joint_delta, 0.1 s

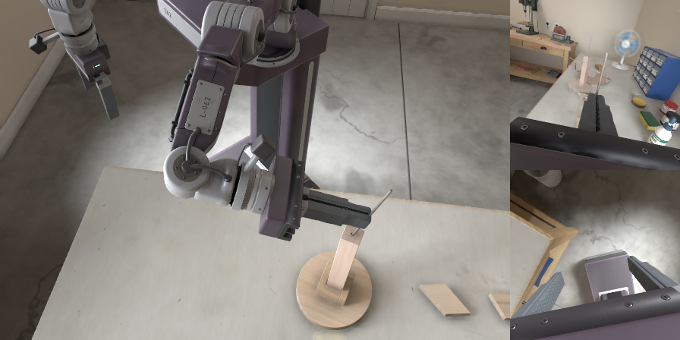R joints -32 39 82 0 59 32, 432 50 106, 0 0 -100, 0 -100 0, 110. L joints 39 59 52 -75 91 112, 279 686 264, -69 68 -24, 70 71 -1, 2. Torso joints 684. Camera 627 891 861, -37 -49 -79, -80 60 0

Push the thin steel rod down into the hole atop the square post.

L483544506427543549498
